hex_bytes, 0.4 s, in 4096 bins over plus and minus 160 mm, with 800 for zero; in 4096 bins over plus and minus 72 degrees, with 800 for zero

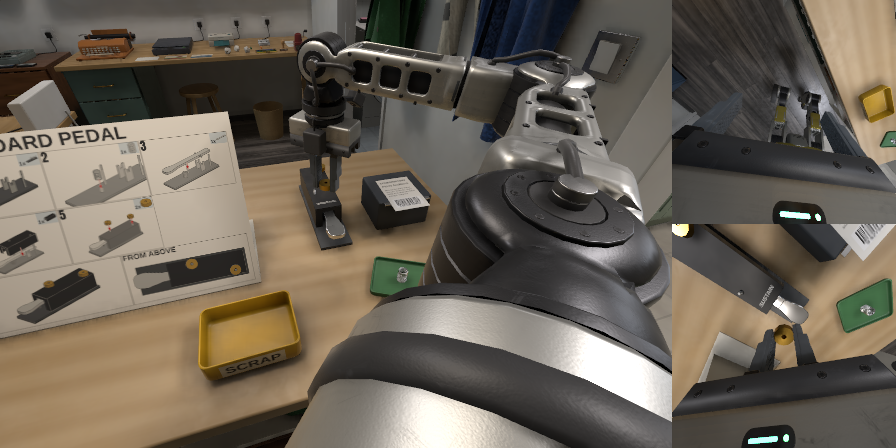R -19 313 496, 0 100 0, 89 0 -45, 25. L -367 137 -73, 0 100 0, 48 0 87, 110. Base. Head -61 40. Camera 452, 0 64 77, 100 0 0

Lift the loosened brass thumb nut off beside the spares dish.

66F9F780C803806CB6DA7800800800800800800000800800800800800
